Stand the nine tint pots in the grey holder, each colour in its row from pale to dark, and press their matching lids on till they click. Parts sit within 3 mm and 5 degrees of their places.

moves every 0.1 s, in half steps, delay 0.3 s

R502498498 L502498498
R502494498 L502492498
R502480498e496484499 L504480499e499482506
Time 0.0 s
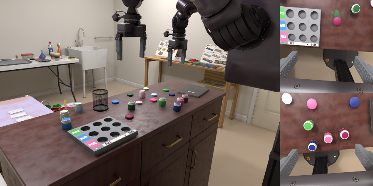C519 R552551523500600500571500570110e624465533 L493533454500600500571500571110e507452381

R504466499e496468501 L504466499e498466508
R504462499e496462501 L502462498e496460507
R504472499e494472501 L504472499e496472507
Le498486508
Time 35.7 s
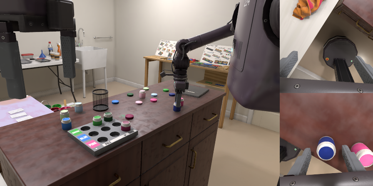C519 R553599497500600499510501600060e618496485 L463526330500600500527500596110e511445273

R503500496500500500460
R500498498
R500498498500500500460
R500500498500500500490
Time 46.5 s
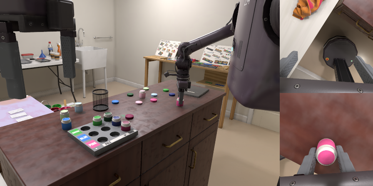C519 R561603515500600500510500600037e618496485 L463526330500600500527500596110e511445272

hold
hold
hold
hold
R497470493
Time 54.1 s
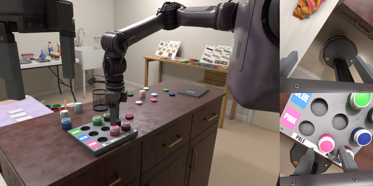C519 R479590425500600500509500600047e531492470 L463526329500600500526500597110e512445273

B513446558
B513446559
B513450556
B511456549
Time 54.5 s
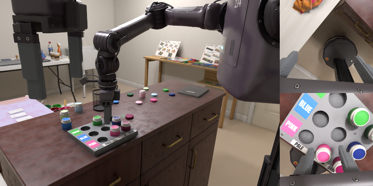C519 R471590429500600500496500600047e517492480 L469525331500600500513500599110e524444282

B508466538
B505478525
B502491510
hold
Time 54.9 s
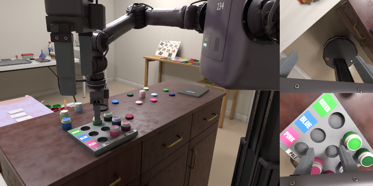C519 R461590431500600499479501598047e497492488 L475526335500600500496500600110e539445295

hold
hold
hold
hold
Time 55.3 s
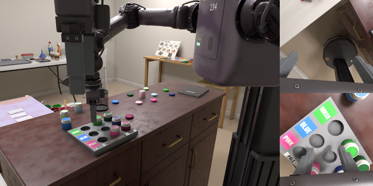C519 R458590431500600500474501597047e492492490 L476526335500600500491500600110e542445298

hold
hold
hold
hold
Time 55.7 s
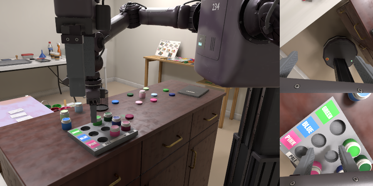C519 R458590431500600500474500597047e492492490 L477526335500600500491500600110e542445298

R476496509500510500513
R447496522500520500500
R429496528500522500500
R418494532500522500500
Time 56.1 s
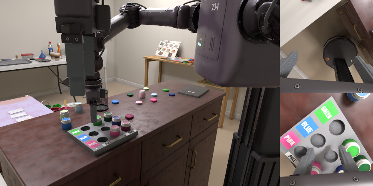C519 R458590431500600500474500597047e492492490 L477526335500600500491500600110e542445298

R418492532500522500500
R425496529502522502500
R440506524502522502500
R458514518500520502500
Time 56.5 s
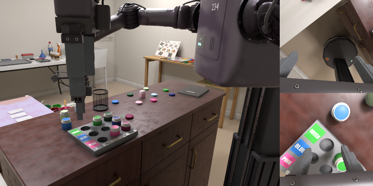C519 R443589436500600500490500600060e490493486 L476526335500600500491500600110e542445298

R480510510500514502500
hold
R502498502
hold
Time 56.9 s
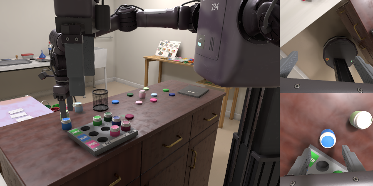C519 R428590441500600500507500600060e488495479 L477526335500600500491500600110e542445298

hold
hold
hold
hold
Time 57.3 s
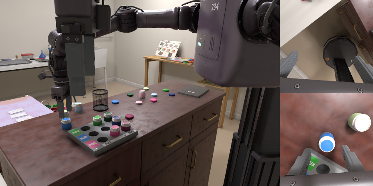C519 R428591442500600500509500600060e488496478 L477526335500600500491500600110e542445298

R505498503
Re496494491
hold
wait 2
R502522500
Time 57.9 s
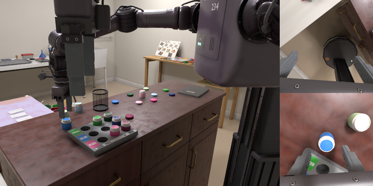C519 R428591442500600500509500600060e488495478 L477526335500600500491500600110e542444298

R500544502
R502548502
R502538500
R504524501
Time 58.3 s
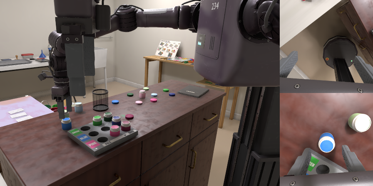C519 R428593442500600500509500600060e488496477 L477526335500600500491500600110e542444298

R504512501500500500460
R504506501500500500460
R504504501500500500460
R504500503500500500460
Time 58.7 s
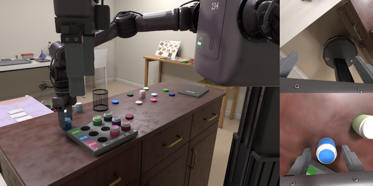C519 R427602442500600500509500600060e488501475 L476526335500600500491500600110e542444298

R504498503500500500460
R502498502500500500490
R504498501500500500490
R504498501500500500490
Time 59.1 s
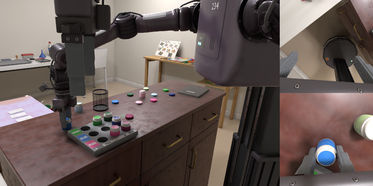C519 R427603442500600500509500600037e488502474 L477526335500600500491500600110e542444298

hold
hold
hold
hold
hold
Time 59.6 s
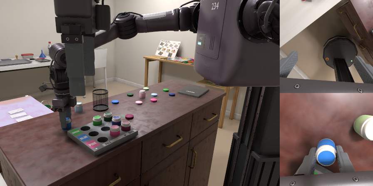C519 R427603442500600500509500600037e488502474 L477526335500600500491500600110e542444298

hold
R506496501
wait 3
R506470501
R512444500500498502500
R533436497500492500500
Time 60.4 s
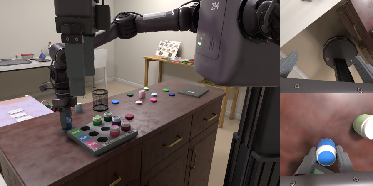C519 R427603442500600500509500600037e488502474 L477526335500600500491500600110e542444298

R556440495500486500500e509458545
R571450490500482500500 Le493502507
R582462488500482498500
R590476488500482498500e518484542
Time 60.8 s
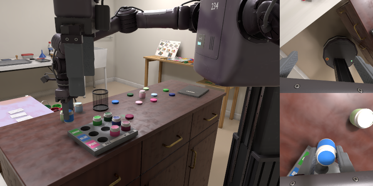C519 R432592441500600500505500600037e489496480 L476526335500600500491500600110e542444298

R593482486500482500500e517488534
R595490487500482498500e516494532
R586492487500482498500e512498523
R569504490500482500500e507500514
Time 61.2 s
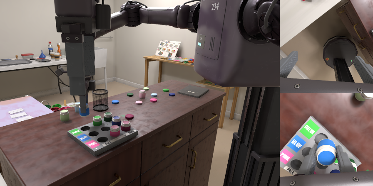C519 R450584439499600500491500600037e493490492 L477525335500600500491500600110e542445298

R550516494500484500500
R527510497498490498500
hold
R502500500500500500500
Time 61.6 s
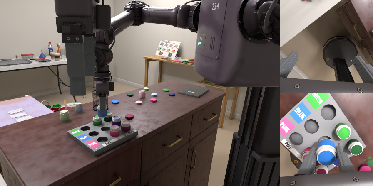C519 R467585436499600500477499597037e496489498 L477526335500600500491500600110e542445298

hold
R504502501
R504518499
R502536498
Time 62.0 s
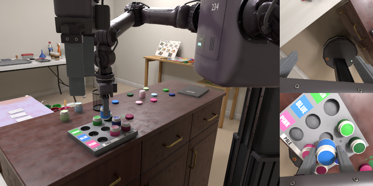C519 R469586436500600500474500597037e497490499 L476526335500600500491500600110e542445298

R502544500
R502544502
R502534500
R502522500
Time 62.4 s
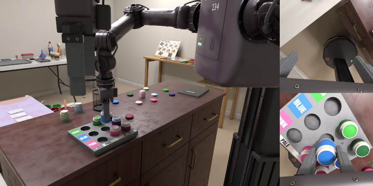C519 R469591436500600500474500597037e496492498 L477526335500600500491500600110e542445298

R502516500
R502516500
R502514500
R502510500
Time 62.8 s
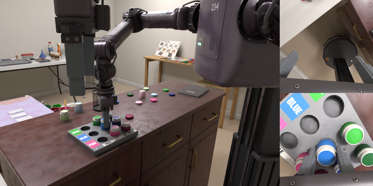C519 R469598436500600500474500597037e495496497 L477526335500600500491500600110e542445298

R502504500
hold
hold
R502500500500500500510
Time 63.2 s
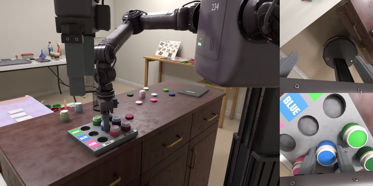C519 R469602436500600500474500597037e495498496 L477526335500600500491500600110e542445298

hold
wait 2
R502498502
hold
hold
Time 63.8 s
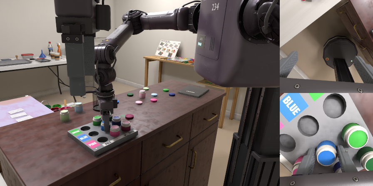C519 R469602436500600500474500597047e495498496 L477526335500600500491500600110e542445298

hold
hold
hold
R500500500
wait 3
R504466501e500480502
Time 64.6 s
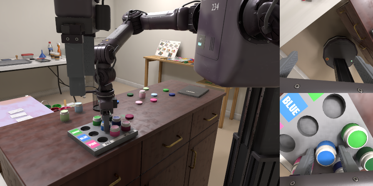C519 R469602436500600500474500597047e495498496 L477526335500600500491500600110e542445298

R502436502500500500513e501462506
R486430507
R470442518
R442466533500500500500
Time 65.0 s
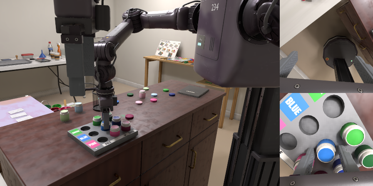C519 R469597436500600500474500597047e495497497 L476526335500600500491500600110e542445298

R420490543
R410500549
R408502551
R408500553e482500468
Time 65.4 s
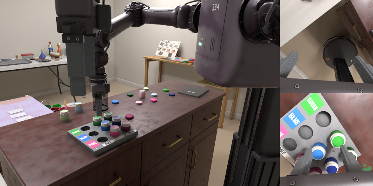C519 R461587440500600500474500597053e497490499 L477526335500600500491500600110e542445298

R410500551e477498452
R413498547
R417502544
R436514536
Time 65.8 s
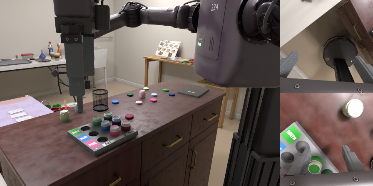C519 R438588452500600500474500597060e494490494 L476526335500600500491500600110e542445298

R454520525
R479514514
hold
hold
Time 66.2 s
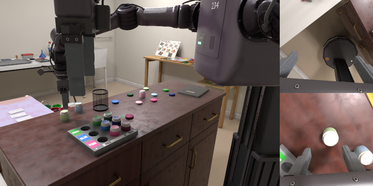C519 R421590461500600500474501597060e489493482 L476526335500600500491500600110e542444298

hold
hold
hold
hold
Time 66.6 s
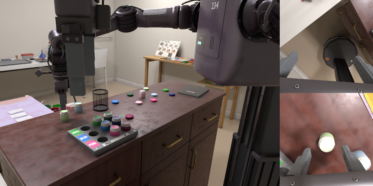C519 R419591462500600500474500597060e488495478 L477526335500600500491500600110e542444298

R506500499
hold
R506498501
hold
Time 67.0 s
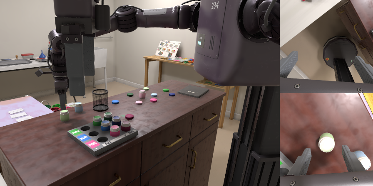C519 R419591462500600500474500597060e488495478 L476526335500600500491500600110e542444298

hold
R502520500
R502542502
R502546502
R504538501
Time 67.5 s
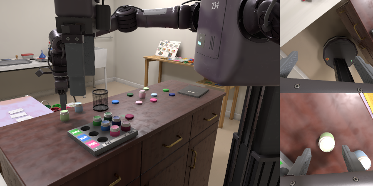C519 R419591462500600500474500597060e488495478 L477526335500600500491500600110e542444298

R506524499
R506512501500500502460
R504504501500500502460
R506502501500500500460
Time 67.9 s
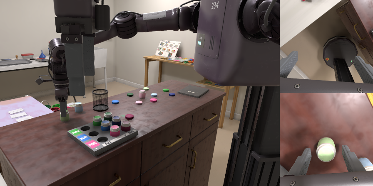C519 R418600462500600500474500597060e488502474 L476526335500600500491500600110e542444298

hold
R506498499500500500460
R506498499500500500460
R506498501500500500490
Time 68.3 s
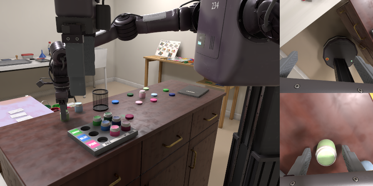C519 R418602462499600500474500597056e488503473 L477526335500600500491500600110e542444298

R506498501500500500490
R506498501500500500490
hold
hold
hold
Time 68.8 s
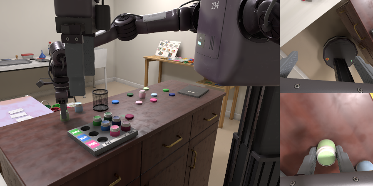C519 R418603462500600500474500597036e488503473 L477526335500600500491500600110e542444298

hold
hold
R508496502
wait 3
R509472498
R513448495
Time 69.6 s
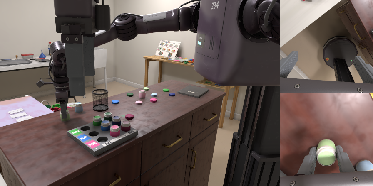C519 R419602462500600500474500597036e488503473 L477526335500600500491500600110e542444298

R528444483
R544454466e509466537
R556464454e507470534
R566470446e508478530
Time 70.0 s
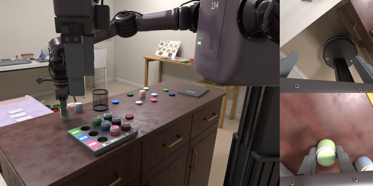C519 R419597461500600500474500597036e488499477 L476526335500600500491500600110e542444298

R569472441e508482522
R567474442
R565476444
R559480451e500486498
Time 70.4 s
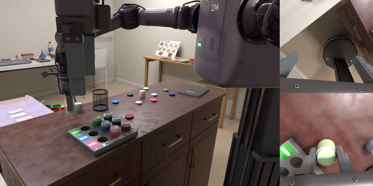C519 R431589452499600500474500597036e491492487 L477525335500600500491500600110e542445298

R547494459e496484489
R537506469e495496487
R522508484e496504491
Re497502493
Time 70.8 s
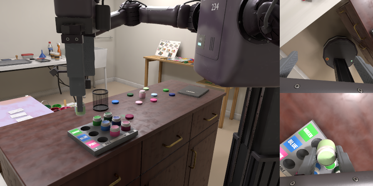C519 R444584440499600500474500597036e492488490 L477526335500600500491500600110e542445298

hold
hold
hold
hold
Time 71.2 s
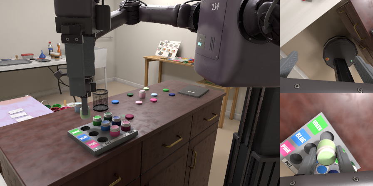C519 R449585435500600500474500597036e492488489 L477526335500600500491500600110e542445298

R500498500
hold
hold
R502498502
hold
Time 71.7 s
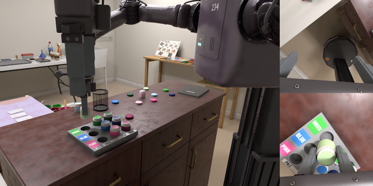C519 R449585435500600500474500597036e492487489 L477526335500600500491500600110e542445298

hold
R502518500
R500540500
R500548502
R502544502
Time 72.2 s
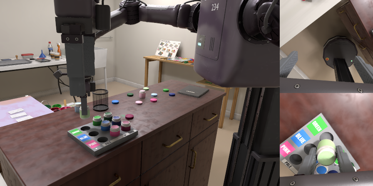C519 R448585435500600500474500597036e492487489 L477526335500600500491500600110e542445298

R504534501
R502522500
R502516500
R502516500
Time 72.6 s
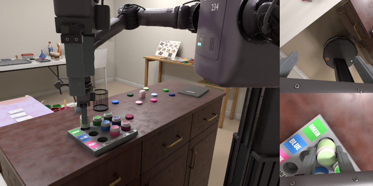C519 R448596436500600500474500597036e491493487 L476526335500600500491500600110e542445298

R504514501
R502510500
R502504500
hold
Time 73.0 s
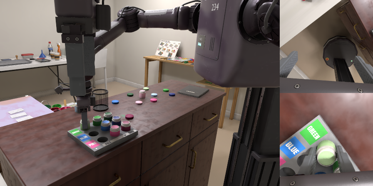C519 R448600435500600500474500597036e491496486 L477526335500600500491500600110e542445298

hold
R502498502
R502498502500500500510
hold
hold
